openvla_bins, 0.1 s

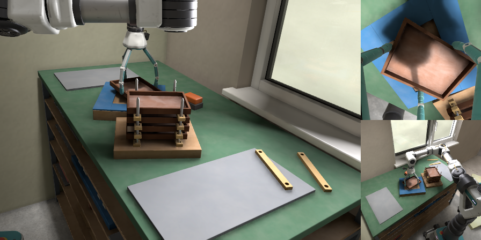R -177 -135 1166, -9 88 46, 59 42 -69, 143, tips 0 -74 200, 70 40 200, -70 40 200. Base. Camera 1290, 8 -89 -44

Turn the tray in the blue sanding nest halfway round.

128 128 127 129 115 122 187 128 128 128 127 129 128 128 128 128 128 128 128
